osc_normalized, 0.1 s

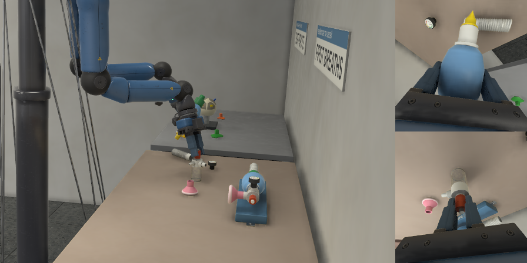R 432 -226 101, 20 -35 -91, 87 49 0, 20. L 487 60 160, 53 -18 -83, -13 95 -30, 74. Base. Camera -130 -2020 589, 29 93 -21, 96 -28 6

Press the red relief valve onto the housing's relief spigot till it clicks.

[0.005, 0.009, 0.031, -0.009, -0.009, 0.001, 1.00, 0.000, 0.000, 0.000, 0.000, 0.000, 0.000, -0.26, 0.000, 0.000, 0.000]
